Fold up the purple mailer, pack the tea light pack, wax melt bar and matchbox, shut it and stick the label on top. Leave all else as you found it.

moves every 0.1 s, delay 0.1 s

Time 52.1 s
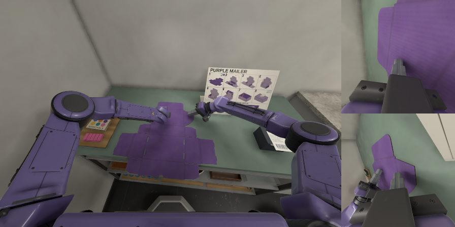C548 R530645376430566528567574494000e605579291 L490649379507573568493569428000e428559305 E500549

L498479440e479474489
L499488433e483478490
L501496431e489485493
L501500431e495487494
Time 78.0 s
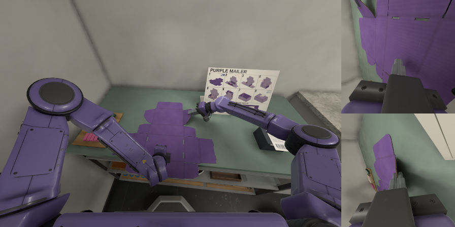C548 R531644376429564528565576494002e606582290 L490647313507573568493569428000e431550304 E500549

L500520499
L499515500
hold
hold
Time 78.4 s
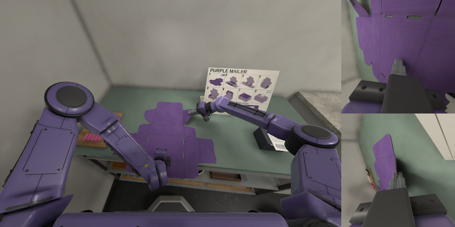C548 R531644376429564528565575494002e607582291 L490650313507572569493570429000e434553305 E500549

hold
R500501502500500500500
hold
hold
hold
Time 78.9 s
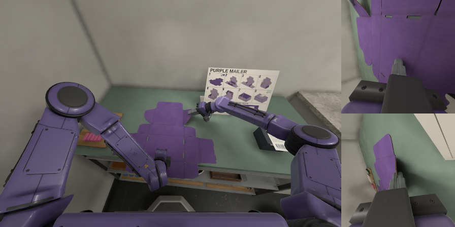C548 R531644376428564528565576494002e607582290 L490650312507571570493570429000e434553305 E500549

R500501501500500500500
hold
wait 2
R500501501500500500510
R500501501500500500506
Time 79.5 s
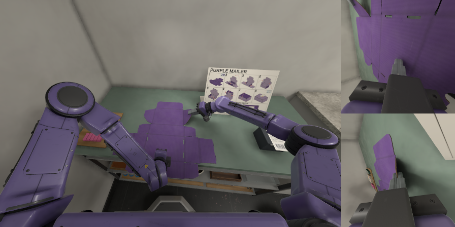C548 R531644376428563528565576494004e607582290 L490650312507571570493570429000e434553305 E500549

hold
R498495500506499503500
R494484497515497512500
R494472491525494520500
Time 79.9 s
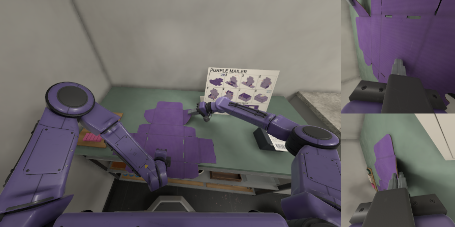C548 R530642376426559531562578499007e609583288 L490650312507572570493570429000e434553305 E500549

R496463484530491525500
R498458477532487525500
R499457472533483523500
R498460466534479519500
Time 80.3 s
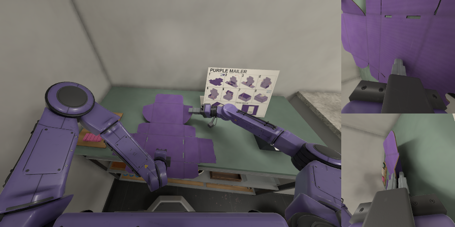C548 R529631370412530537541586530009e614593279 L490650312507572569493570429000e433553305 E500549

R496463462534476515500
R494468457535475511500e499519489
R493472453535475508500e499514492
R492478448536475505500e501510492
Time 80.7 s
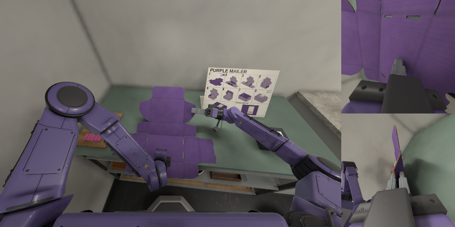C548 R530618357402502518515565574011e616602272 L490650312507572569493570429000e433553305 E500549

R490483444536476502500e503505492
R489490441537477500500
R488497438537478497500
R487505436538482495500
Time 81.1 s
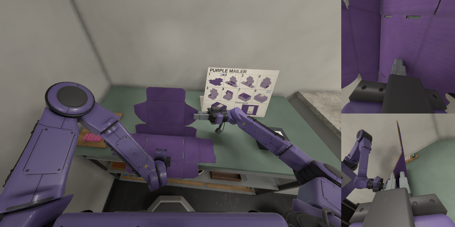C548 R528612342400498498498531595012e618603269 L489650312506572569493570429000e433553305 E500549

R487513435539486493505
R486521437540490493500
R486528441540494493500
R487528452534496495500
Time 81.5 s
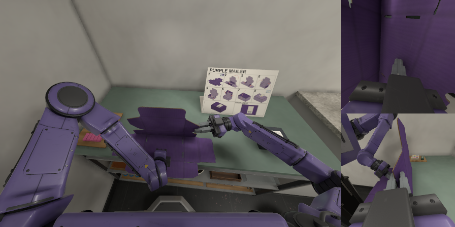C548 R527614322401508487486484598014e623599260 L489650313506571570493570429000e433553306 E500549

R488524466525498496500
R490516480514498497500
R491509491505498497508
R492498508491499499500
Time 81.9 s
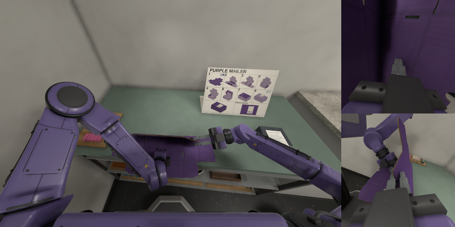C548 R525621310402515490485455588016e628594251 L489650313506572570493570429000e433553305 E500549

R496485529476499502510
R499479549465501504500
R507478562461503506500
R513484567461505506500
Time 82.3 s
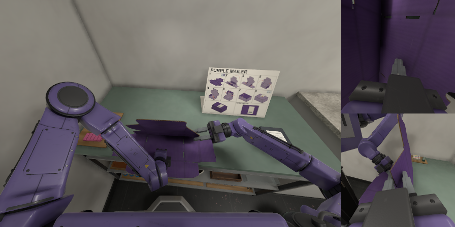C548 R526615322401508488487484598026e625598259 L490650312506572570494570429000e434553305 E500549

R516492568462507506500
R520501567464507505500
R524510565465507504494
R530517558465507502500e480507525
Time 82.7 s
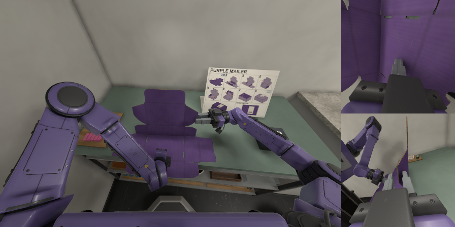C548 R531613341400498493492520598023e620601268 L490650312506572570494570429000e434553305 E500549

R535522547464509499496e488503515
R534524533464512494500
R528523520464515488495
R520522510465517484500
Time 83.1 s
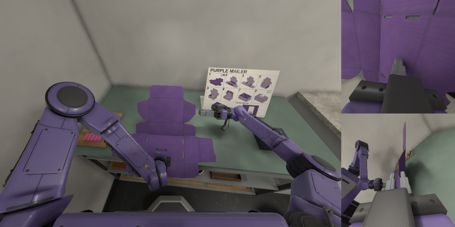C548 R541620356400499504502558582010e615602275 L490650312506572569494570429000e434553305 E500549

R515521504466518482500
R512521500466519481500
R511521498466518480496
R509521496466518480500
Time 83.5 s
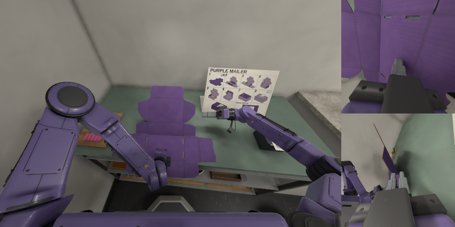C548 R547627357406528521534583544003e623592268 L490650312506572570493570429000e434553305 E500549

R509523495467517479495e507479496
R504528494468514478500
R499536492470510477500
R493537493475505480500
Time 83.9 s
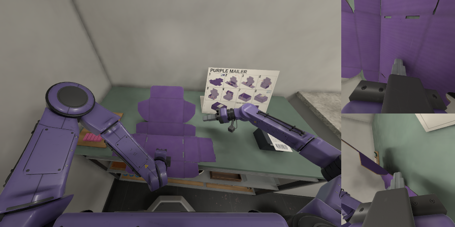C548 R548636355420557519559581505000e624585269 L490650313506571570493570429000e434553305 E500549

R491532494484501485500
R493521497491499491500
hold
hold
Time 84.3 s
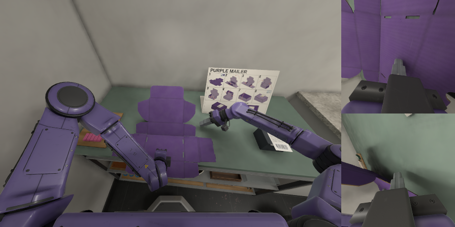C548 R546644353429569510569572493000e621584274 L490650312507572570493570429000e434553305 E500549

hold
R499501501
R491504499500498499500
R481507497499497498500
R474509496498496498500
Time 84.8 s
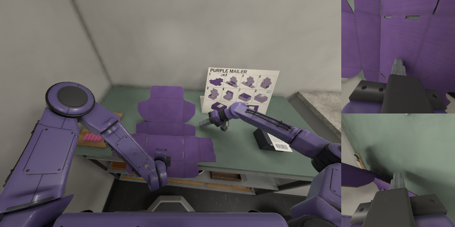C548 R544645352429570509570571494000e620584276 L490650312506572570493570429000e434553305 E500549

R473509494498496497500
R480506486500499495500
R488502476503502491500e508492491
R496499469505505489500e515487482
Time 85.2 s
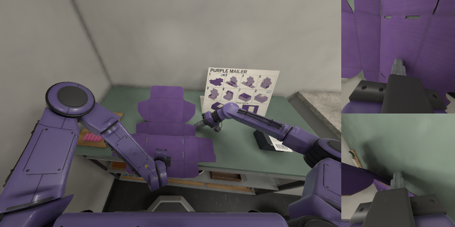C548 R536647350431572506572569495000e617584279 L490650312507572569493570429000e434553305 E500549

R497497467506505487500e514487482
R492498469505504483500
R486499473504503478500
R479499479502502474500
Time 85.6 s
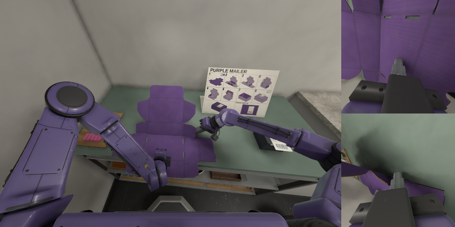C548 R534647338446583515583555495000e621578274 L490650312506572570493570429000e434553305 E500549

R475499484500502472500
R471501489497500472500e455479549
R469503493495499475500
R468505494493499484500
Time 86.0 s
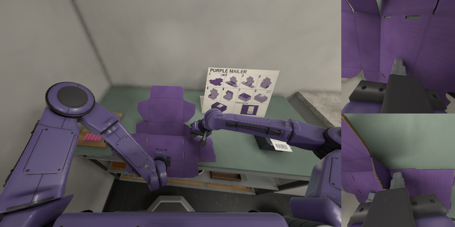C548 R526646332474595515596528494000e610571288 L490650312507572570493570429000e434553305 E500549

R465507496493499494500
R465508502495499501500e470504521
R465508508497499504500e474509517
R473506511e478509513
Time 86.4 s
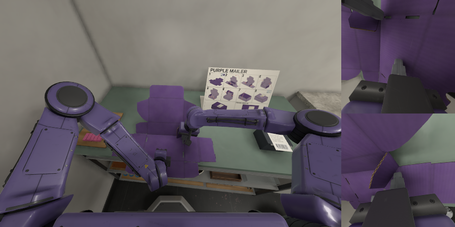C548 R516648331482598508598518493000e600569295 L490650312507572570493570429000e434553305 E500549

R484503509
R507497499500500499500
R529491489500500497500
R547488484499500495500e534489478
